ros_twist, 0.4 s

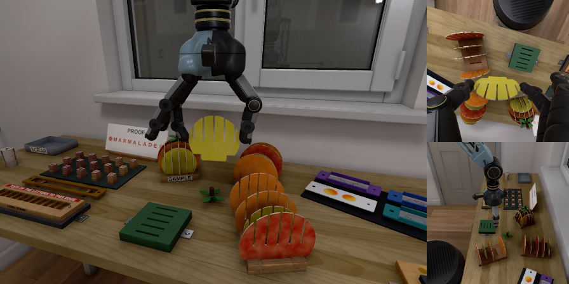R 518 -343 207, -1 0 -100, 22 98 -1, 95, tips 0 -62 176, 30 111 168, 0 57 178, -30 110 168. Camera 87 -297 344, 93 -10 -34, -11 -99 0

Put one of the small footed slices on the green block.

twist: {linear: {x: 0.056, y: 0.189, z: -0.096}, angular: {x: -0.02, y: 0.01, z: -0.37}}
gripper: {position: 0.081}
thumb: {thumb_x: 0.000, thumb_y: 0.000, thumb_z: 0.000}
index: {index_x: 0.000, index_y: 0.000, index_z: 0.000}
middle: {middle_x: 0.000, middle_y: 0.000, middle_z: 0.000}
ring: {ring_x: 0.000, ring_y: 0.000, ring_z: 0.000}
